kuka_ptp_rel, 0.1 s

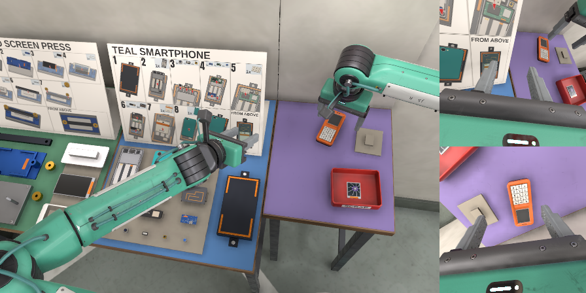R joints 89 21 -85 83 -92 94 -83, 646 -60 94, 0 -1 -100, 57 82 -1, 90. L joints 123 59 -133 122 63 -17 -126, 602 193 149, 60 -58 -56, -57 -80 22, 50. Torso joints 526. Base. Camera 150 190 937, 48 7 -88, -8 -99 -12

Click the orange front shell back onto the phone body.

R: PTP_REL {A1 0.77, A2 1.32, A3 0.70, A4 3.43, A5 1.06, A6 1.04, A7 2.19}
